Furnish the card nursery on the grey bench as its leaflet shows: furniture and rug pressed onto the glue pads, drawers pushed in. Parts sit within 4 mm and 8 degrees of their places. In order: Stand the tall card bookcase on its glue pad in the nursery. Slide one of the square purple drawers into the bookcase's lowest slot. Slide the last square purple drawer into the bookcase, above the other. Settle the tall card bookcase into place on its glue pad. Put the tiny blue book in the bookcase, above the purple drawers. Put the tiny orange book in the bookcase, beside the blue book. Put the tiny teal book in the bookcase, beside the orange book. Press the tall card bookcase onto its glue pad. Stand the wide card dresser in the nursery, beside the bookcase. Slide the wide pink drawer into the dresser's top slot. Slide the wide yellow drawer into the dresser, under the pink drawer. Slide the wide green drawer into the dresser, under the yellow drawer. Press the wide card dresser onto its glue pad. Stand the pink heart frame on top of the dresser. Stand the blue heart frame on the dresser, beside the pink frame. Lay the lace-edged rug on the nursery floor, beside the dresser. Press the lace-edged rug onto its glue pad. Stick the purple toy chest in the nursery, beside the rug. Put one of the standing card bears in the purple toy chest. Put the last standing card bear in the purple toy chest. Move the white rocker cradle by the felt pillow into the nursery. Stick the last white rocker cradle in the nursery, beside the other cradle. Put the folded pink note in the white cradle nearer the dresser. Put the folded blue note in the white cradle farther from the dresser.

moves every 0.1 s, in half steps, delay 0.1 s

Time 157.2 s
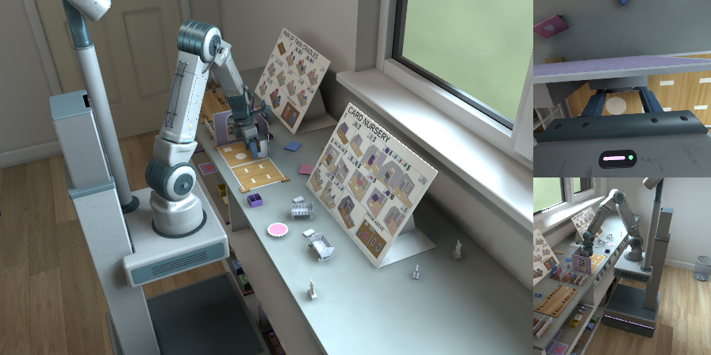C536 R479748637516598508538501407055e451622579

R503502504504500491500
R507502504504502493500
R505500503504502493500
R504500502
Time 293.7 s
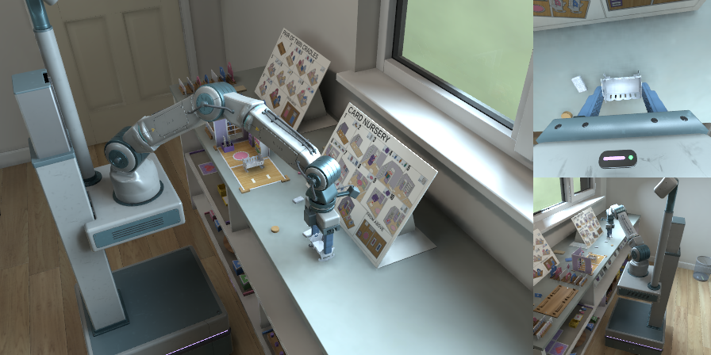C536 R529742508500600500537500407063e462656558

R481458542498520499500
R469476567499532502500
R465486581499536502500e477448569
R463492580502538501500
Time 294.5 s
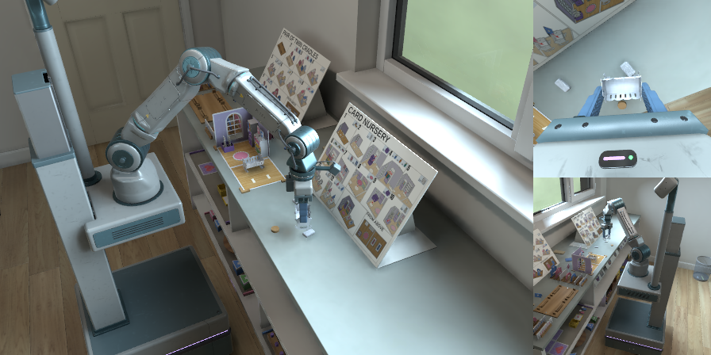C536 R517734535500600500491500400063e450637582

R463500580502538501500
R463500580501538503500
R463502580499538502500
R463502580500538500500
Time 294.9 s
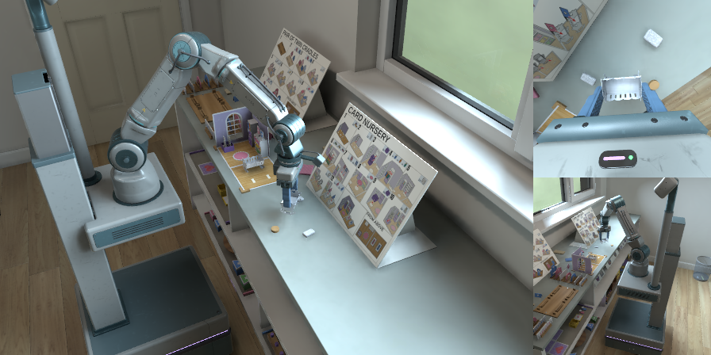C536 R509734553500600501462500407063e442630592

R463502580502538501500
R463502580502538501500e464484545
R463502580499538502500
R465504581499538502500
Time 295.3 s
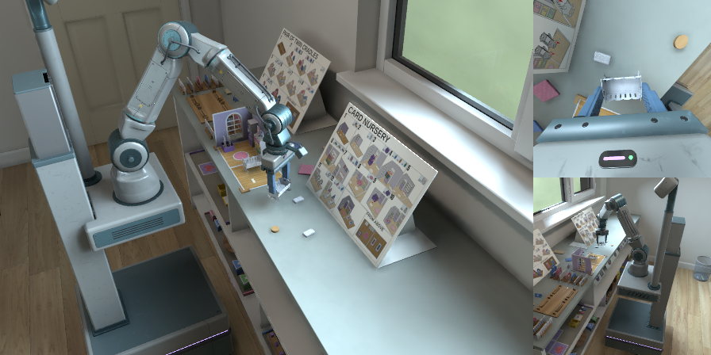C536 R499735573500600501435501424063e433626602

R464504578502538501500
R464506578502538501500
R463506580500538500500
R465508576500538500500
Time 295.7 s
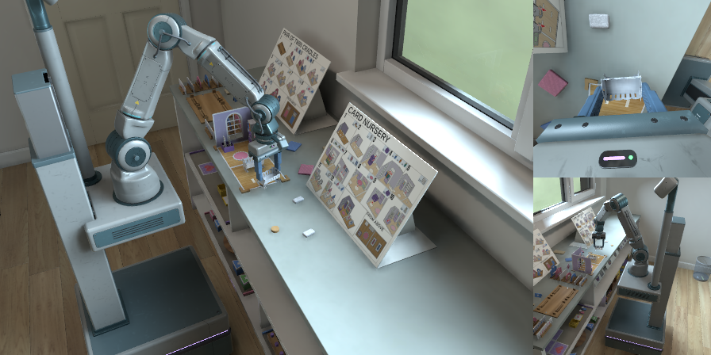C536 R493736588500600502418501443063e425623609

R471508564502532501500
R479506548502524501500
R489504526500512500500
hold
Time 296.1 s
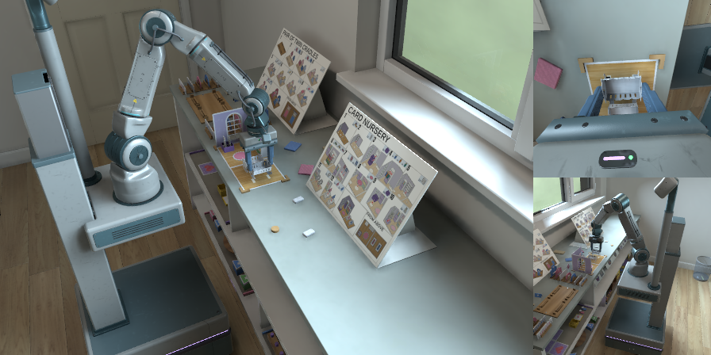C536 R487737600501600502408501462063e420622612

R500500500
hold
R500502500
R503514499
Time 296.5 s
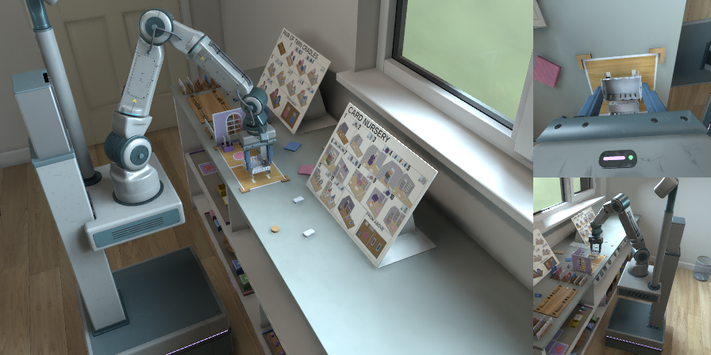C536 R487737601501600502408501462063e420622613

R504526497497500501500
R504526497
R500518500
R500508500
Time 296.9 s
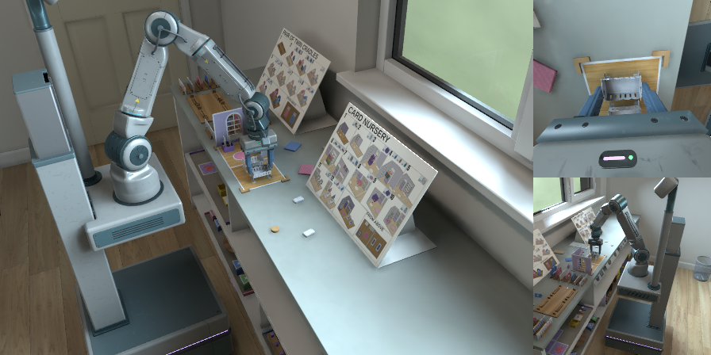C536 R487742600500600501407501462063e423624615

hold
hold
R500504500500500500510
hold
hold
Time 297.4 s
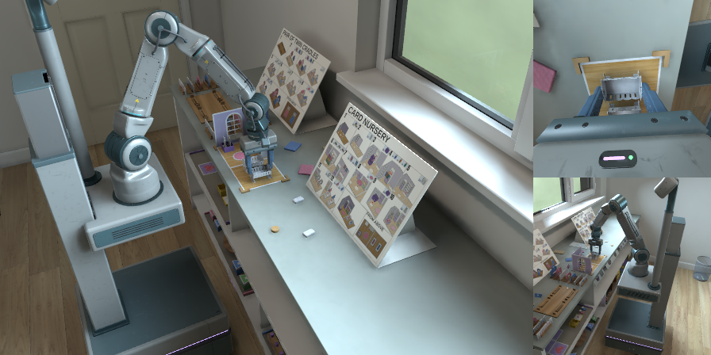C536 R487742600500600501407500462073e424625615

hold
R500490500
R500476500
R500464500
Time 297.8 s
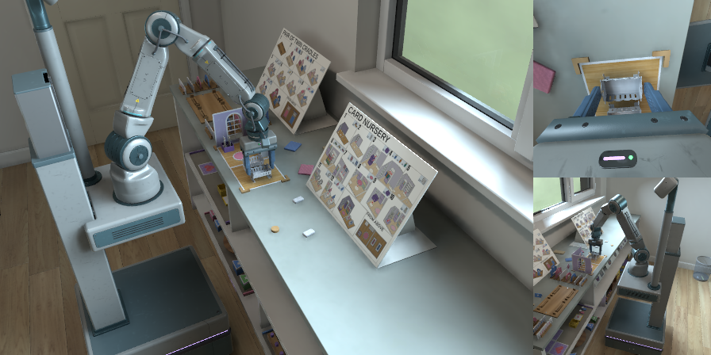C536 R487741600500600501407501462073e422624614

R500458500
R500466500
R500484500
hold
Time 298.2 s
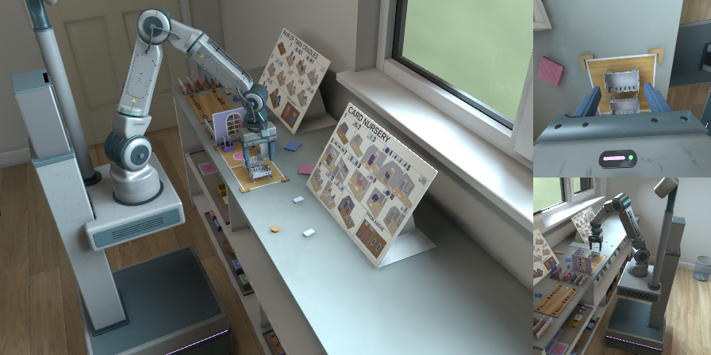C536 R487734600501600501407501462073e418621612

hold
R518494513500486500500
R539488530503470499500
R558482549503454499500
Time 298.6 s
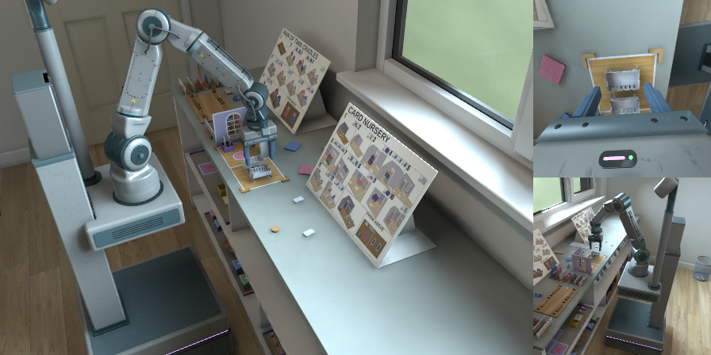C536 R490733602500600501410501455073e420622613

R570478561503442499500
R570478575503434499500
R562482582504432500487
R548486593504432500500e531526527
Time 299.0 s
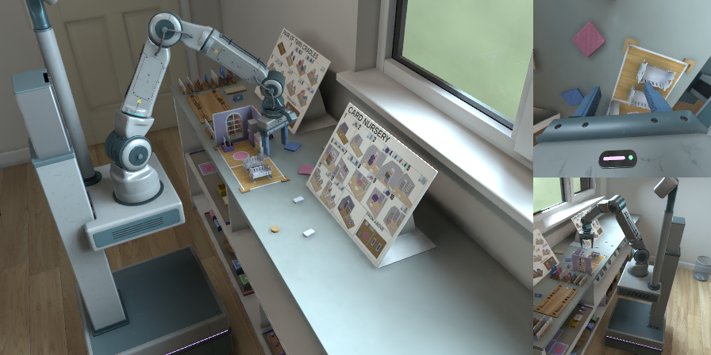C536 R505728619499600503444502417066e428627616

R536490598504432500500e526526528
R521494597504436500500
R513496587504444500500
R505498576504454500500
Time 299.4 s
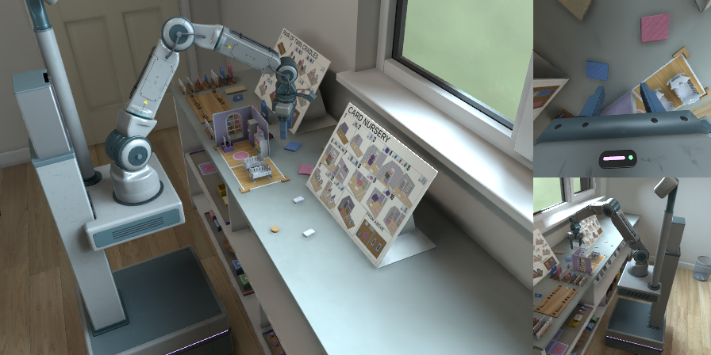C536 R511726637497600505483504402060e433633622

R501500570502458501500
R497506574502450501500
R490512584504440502500
R475520582503434504500
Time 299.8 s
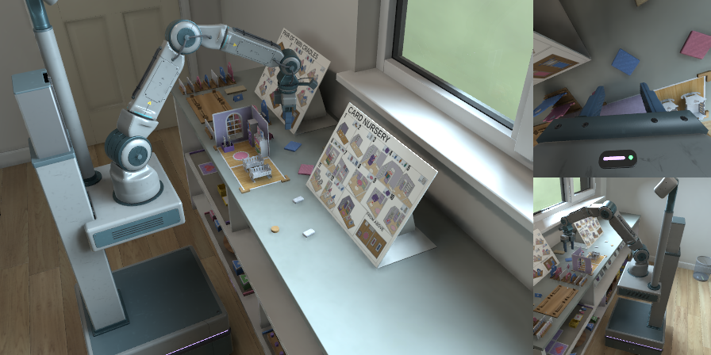C536 R510727654495600505520506402060e436637626

R464528569503432504500
R447542545503434504500
R437550520503440504500
R443544507502454501500
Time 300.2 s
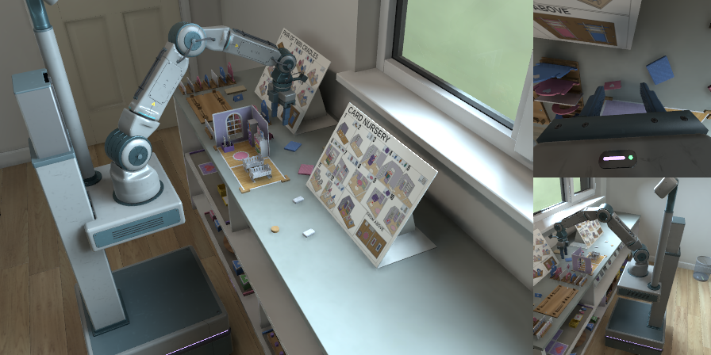C536 R501734666490599502564508424060e436638629

R459532502500468500500
R478516500499484502500
hold
R500500500
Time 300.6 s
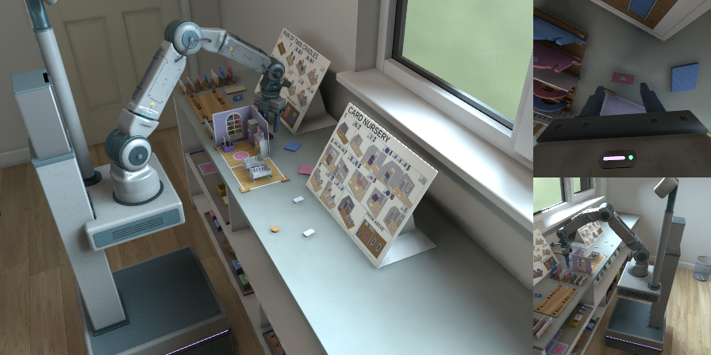C536 R494740667489599500578509438060e434637629

hold
R500500500501502498500
R502500501501512494500
R503500504499524488500
R503500504498530486500
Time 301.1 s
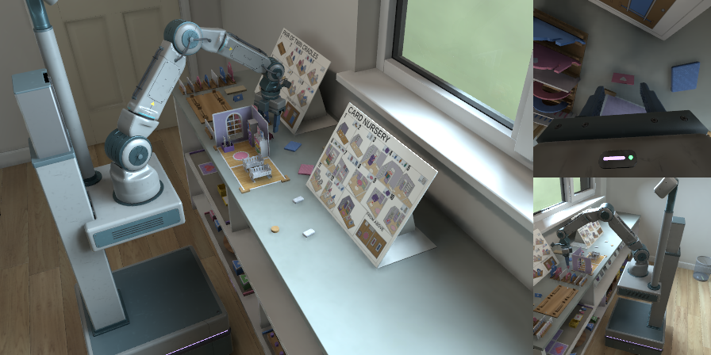C536 R494740667492600501574507433060e432636630

R504498502498528486500e470492516
R502498501498518490500
hold
hold
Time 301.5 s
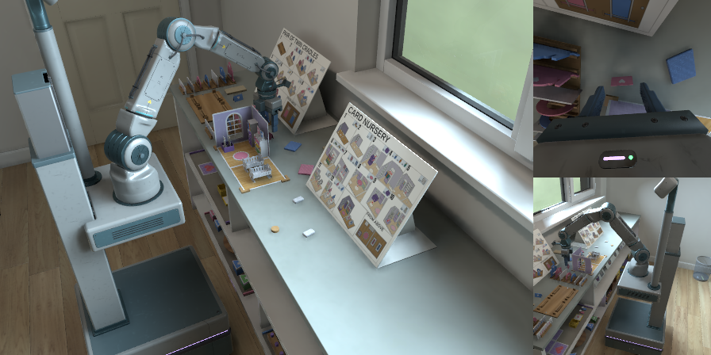C536 R494740668500600500563500422060e428635632

hold
R499518497499500502500
R499536497
R500538500
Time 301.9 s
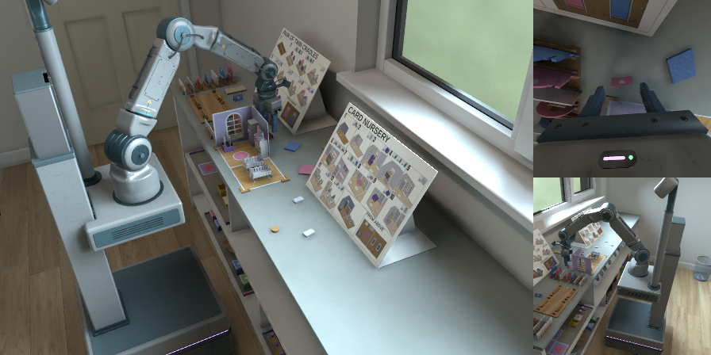C536 R494743668500600500563500422060e430637633

R500526500
hold
R500504500
hold
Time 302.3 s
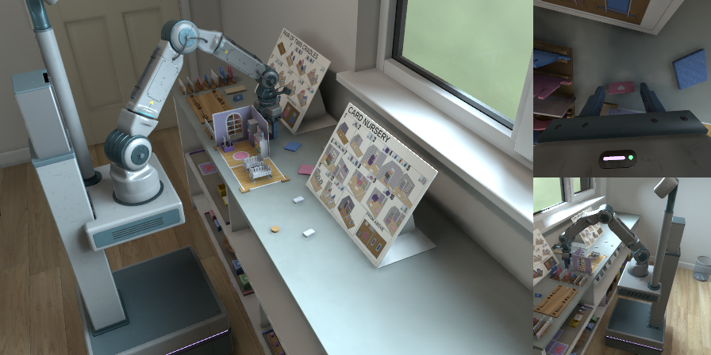C536 R494747668500600500563500422060e431638634

R500500500500500500477
hold
hold
hold
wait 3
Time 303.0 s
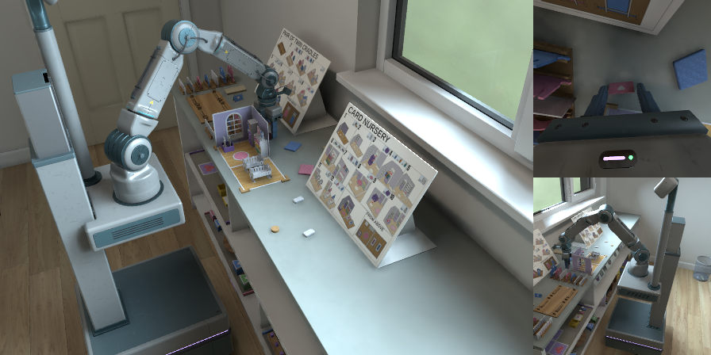C536 R494748668500600500563500422041e431638634

hold
R500500500500500500495
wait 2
R502476496500502500500
R504452491500506500500
R514442471500520500500
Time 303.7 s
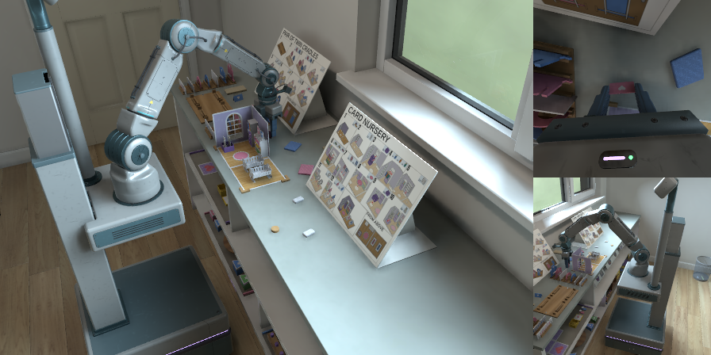C536 R495742667500600500561500421042e429636632

R524446452500532500500
R525454441500538500500
R520464436499538502500
R514476431499538502500
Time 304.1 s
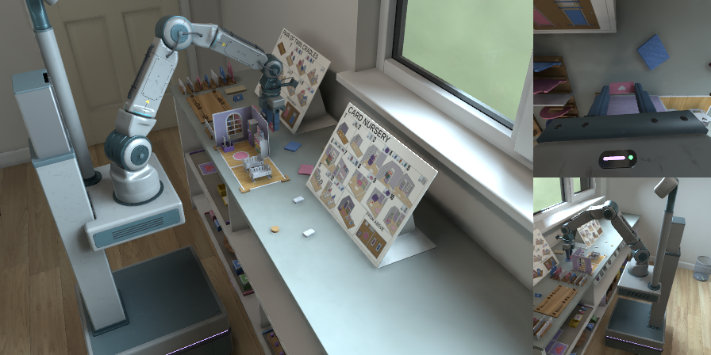C536 R500732655500600500538500408042e428632626

R509482427500538500500
R506486425498538499500
R504490424498538499500
R500496422500538500500
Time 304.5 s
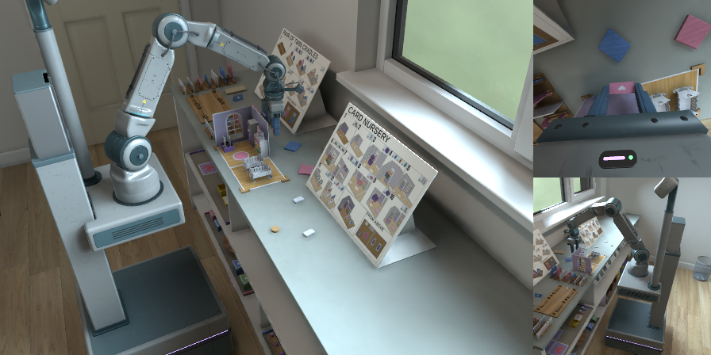C536 R501729639500600500510500401042e426628621

R499496421500540500500
R500498420500540500500
R499498421500538500500
R495500420499538502500
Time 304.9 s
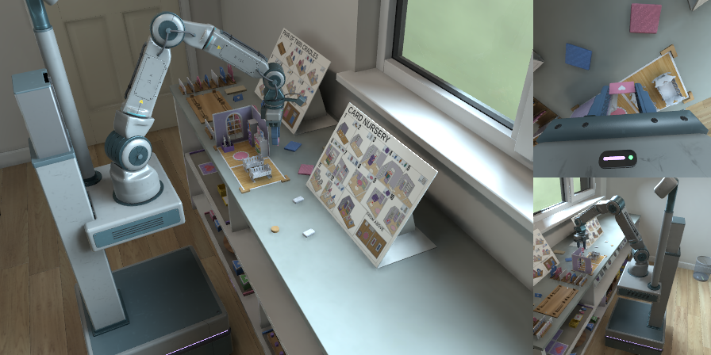C536 R501729619500600501477501403042e425626615

R495500420499538502500
R496502422500538500500
R494506421500538500500
R493508423498538499500e505500489
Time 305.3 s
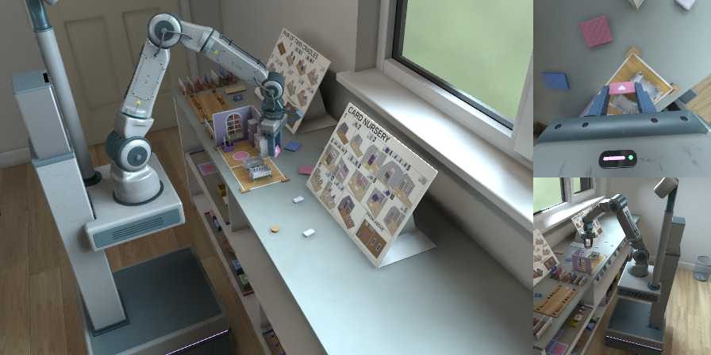C536 R500729604500600501453501412042e426624610

R491510424498538499500e506500492
R487514427500538500500
R484518428500538500500
R483524431500538500500
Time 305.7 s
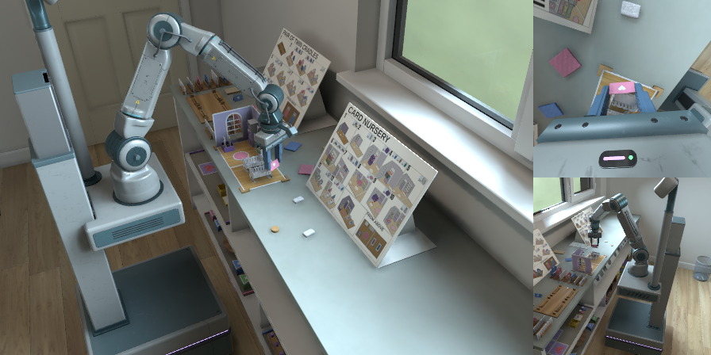C536 R497733586500600501427501431042e427624608

R476530435500538500500
R472538439500538500500
R470542443500538500500
R473538451498532499500
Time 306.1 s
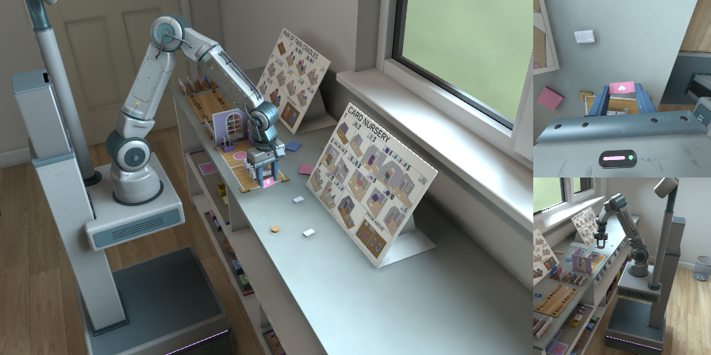C536 R492740574500600501412501452042e432626605

R478528463497526501500
R487514480
R496504494500504500500
hold
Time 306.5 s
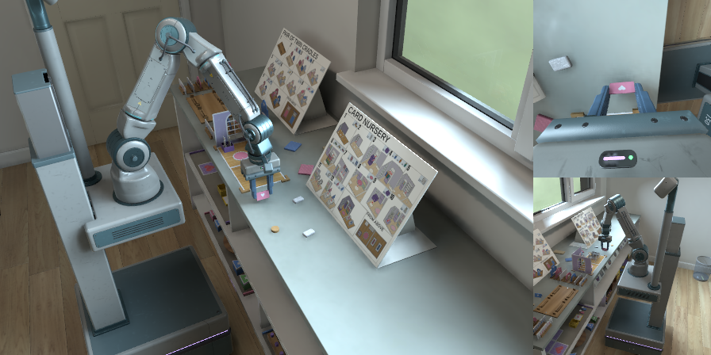C536 R489744569500600500407500462042e434627604

R500500500
R500502500
R501512498
R502520496
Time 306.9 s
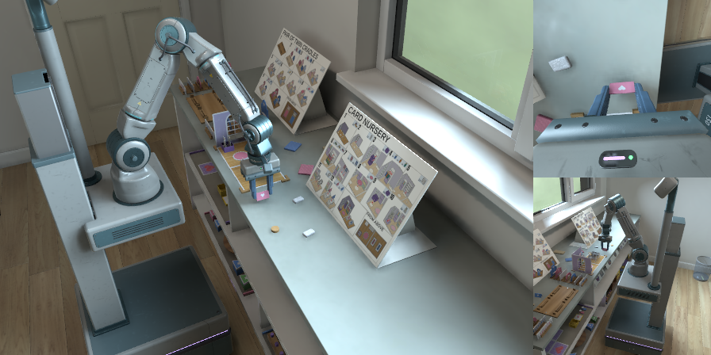C536 R489745569500600500407501462042e434627604

R501520498499500502500
R500514500
hold
R500506500
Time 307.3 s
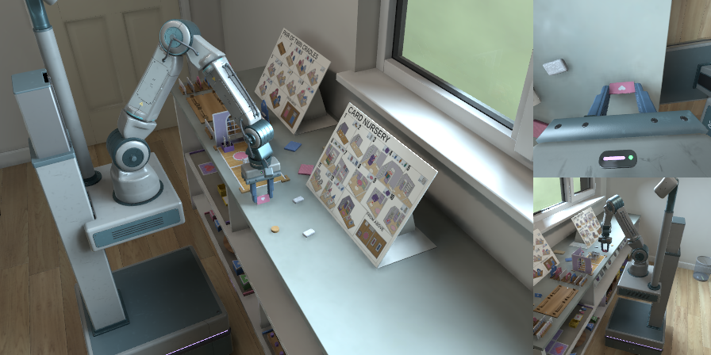C536 R489748569500600500407500462042e437628604

hold
hold
R500506500500500500512
hold
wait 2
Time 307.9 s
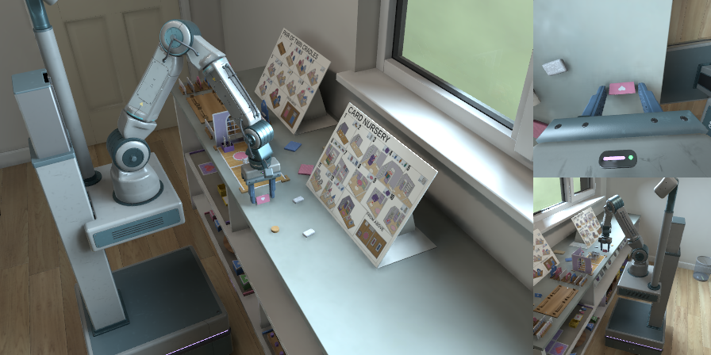C536 R489749569500600500407500462054e437629604

R500490500
R500476500
R500462500
R501458498
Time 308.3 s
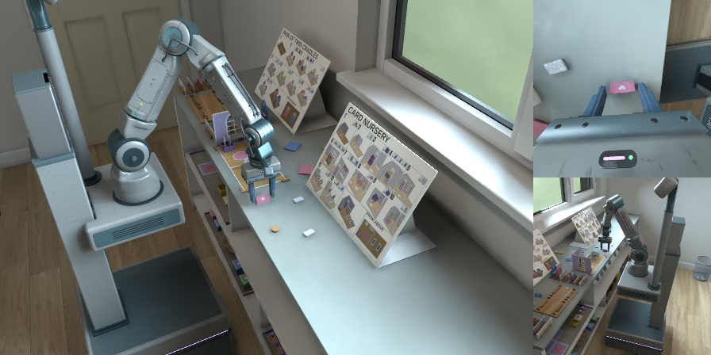C536 R489745568500600500407500462054e434627604

R500468500
R500484500
hold
hold
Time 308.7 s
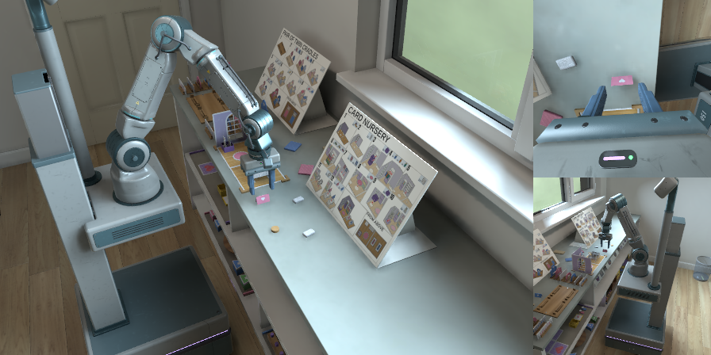C536 R489739568500600500407500462054e431625604

hold
R500500500500480500500
R500500500500460500500
R500498500500444500500
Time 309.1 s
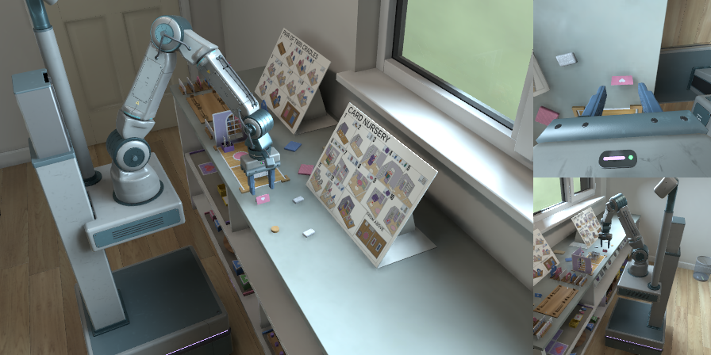C536 R489740568500600500414500449054e431625603

R500498500500434500473
R500498500502430501500
R500498500502432501500
R501498498501438498500e495496488
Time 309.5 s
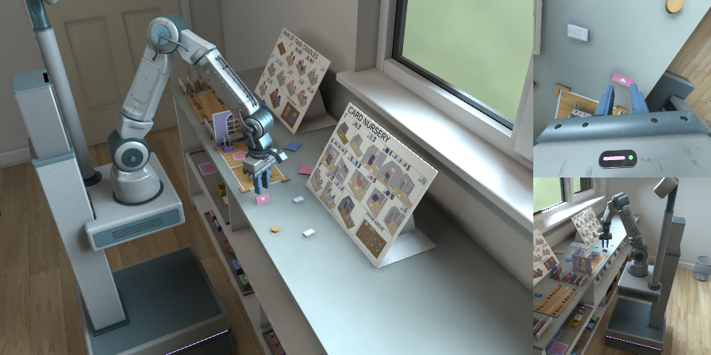C536 R489739568499600500454500411027e429623598

R500498500501446498500
R500498500500442500500
R501498498500434500500
R500498500500430500500
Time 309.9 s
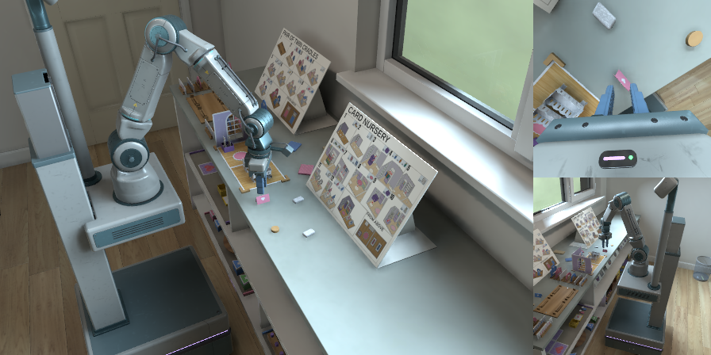C536 R489739568500600500499500400027e428623595

R500498500500432500500
R500498500500444500500
R500498500500458500500
R500500500500476500500
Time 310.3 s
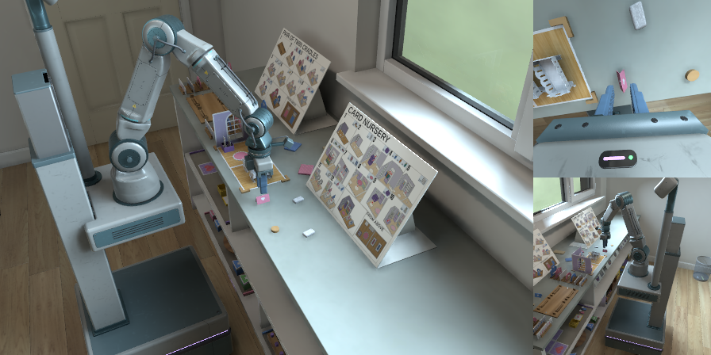C536 R489738568500600500535500406027e427622592

hold
hold
hold
R500520500
R501540503501500498500
